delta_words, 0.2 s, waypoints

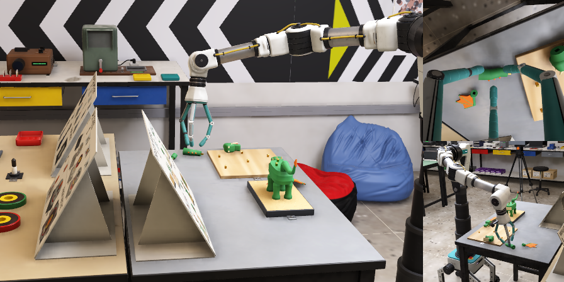R -45 666 2151, -4 97 -24, 75 -13 -65, 42, tips 0 -27 200, 24 13 200, -24 14 200. Base. Camera 709, 1 29 96, 100 -3 0

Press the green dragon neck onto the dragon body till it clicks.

R up 1 close 1t500500500i500500500m500500500 B500500500
